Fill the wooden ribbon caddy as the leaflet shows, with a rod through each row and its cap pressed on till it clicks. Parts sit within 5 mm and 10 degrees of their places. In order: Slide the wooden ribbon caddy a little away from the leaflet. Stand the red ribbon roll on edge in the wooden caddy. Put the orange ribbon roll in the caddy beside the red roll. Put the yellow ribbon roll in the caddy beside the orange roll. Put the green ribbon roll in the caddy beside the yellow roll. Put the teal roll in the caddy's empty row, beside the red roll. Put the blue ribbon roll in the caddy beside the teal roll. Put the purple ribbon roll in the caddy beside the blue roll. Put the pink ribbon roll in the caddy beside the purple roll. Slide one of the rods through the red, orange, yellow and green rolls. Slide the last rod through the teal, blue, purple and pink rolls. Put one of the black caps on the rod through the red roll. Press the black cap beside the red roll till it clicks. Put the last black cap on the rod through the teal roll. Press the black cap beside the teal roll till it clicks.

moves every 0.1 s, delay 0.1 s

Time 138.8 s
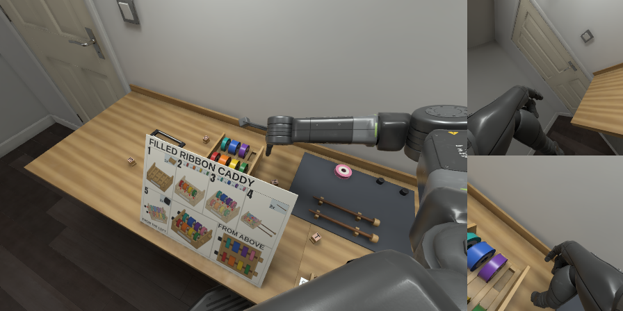C550 R539638377505600509529490595043t515507624i515587626m507543574r490540566l479539560e600566318 L344581291480582553529557423072t515512623i515395624m506456574r490460566l478461560e387601191 E480550

R567509488495493474500e521490485
R566509488495493474500e519491485
R567508488495494474500
R568508488494493474500
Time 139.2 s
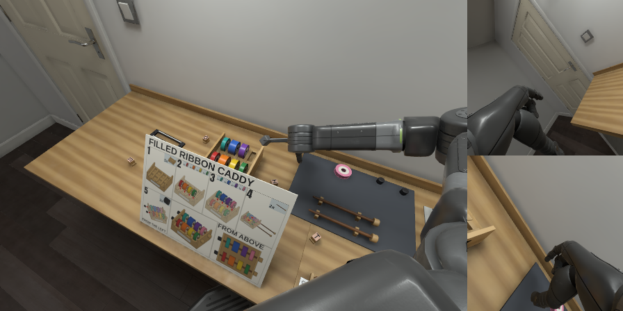C550 R565641373537593504516489598043t515507624i515587626m507543574r490540566l479539560e607562312 L344581291480582553528557423072t515512623i515395624m506456574r490460566l478461560e387601191 E480550

R567508488494494474500
R566511488493493473500
R559514490493494473500
R544519493492494476500
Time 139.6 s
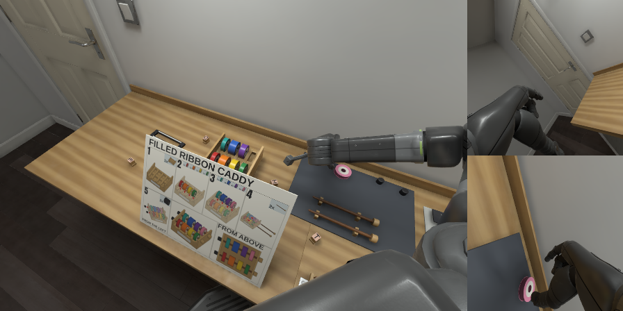C550 R591644368565576502504493600043t515507624i515587626m507543574r490540566l479539560e612562306 L344581291480582553528557423072t515512623i515395624m506456574r490460566l478461560e387602191 E480550

R527519496494496481500e491509508
R512513499e492506508
R503505501499499496500
hold
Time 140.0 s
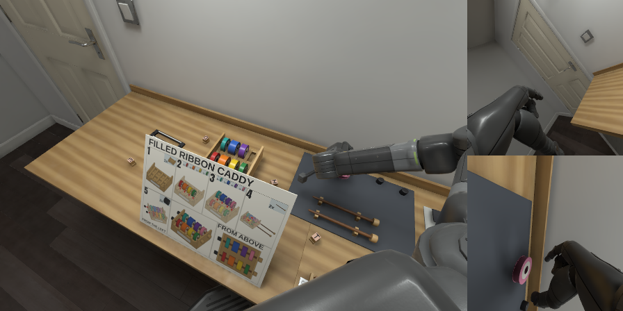C550 R602649367580560501499500600043t515507624i515587626m507543574r490540566l479539560e610564308 L344581291480582553528557423072t515512623i515395624m506456574r490460566l478461560e387601191 E480550

R499499500
hold
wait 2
R498500501
hold
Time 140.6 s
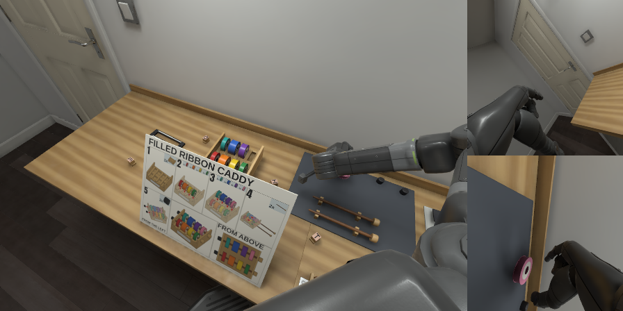C550 R601649367580560501499500600043t515507624i515587626m507543574r490540566l479539560e610564309 L344581291480582553528557423072t515512623i515395624m506456574r490460566l478461560e387601191 E480550

hold
R500499500
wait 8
R500508500
R501516500
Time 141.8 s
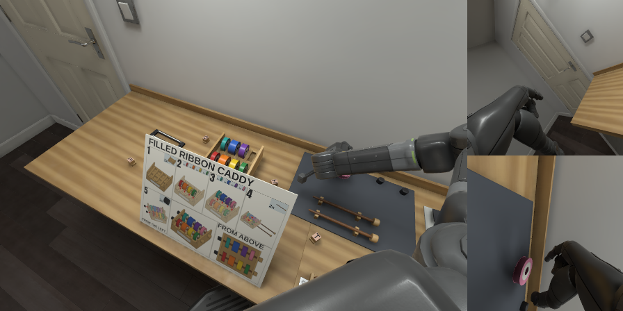C550 R601651367580560501499500600043t515507624i515587626m507543574r490540566l479539560e609565309 L344581291480582553528557423072t515512623i515395624m506456574r490460566l478461560e387601191 E480550

R500522499
R501522500
R500518500
R500513500t500503500i500498500
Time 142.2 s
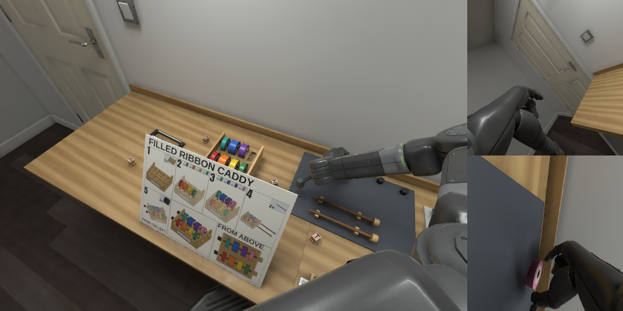C550 R601658367580560501499500600043t515507624i515587626m507543574r490540566l479539560e606569311 L344581291480582553528557423072t515512623i515395624m506456574r490460566l478461560e387601191 E480550

R499507500t500505500i500496500
R500504500i500496500
Rt500504500i500496500
Rt500504500i500495500
